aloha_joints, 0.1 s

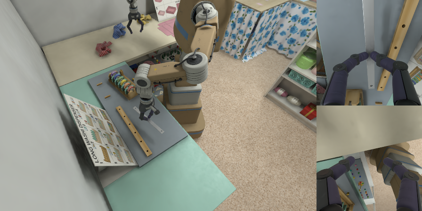R joints 94 33 -98 101 -84 2 -36, 386 -240 989, -1 0 -100, -97 -25 1, 57, tips 0 -37 146, 0 37 146. L joints 73 73 -87 89 -76 -6 -34, 324 524 913, 1 2 -100, 76 66 1, 2, tips 0 10 145, 0 -9 145. Torso joints 588. Base. Camera 305 1026 1675, -5 -60 -80, -100 7 0
[1.269, 1.278, -1.511, 1.551, -1.329, -0.102, -0.597, 0.02, 0.000, 0.010, 0.145, 0.000, -0.009, 0.145, 1.647, 0.571, -1.703, 1.769, -1.464, 0.043, -0.630, 0.46, 0.000, -0.037, 0.146, 0.000, 0.037, 0.146, 0.588, 0.000, 0.000, 0.000]

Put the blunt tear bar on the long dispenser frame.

[1.423, 1.160, -1.663, 1.669, -1.343, -0.093, -0.363, 0.00, 0.000, -0.002, 0.139, 0.000, 0.008, 0.136, 1.644, 0.571, -1.704, 1.770, -1.462, 0.040, -0.629, 0.46, 0.000, -0.037, 0.146, 0.000, 0.037, 0.146, 0.589, 0.000, 0.000, 0.000]
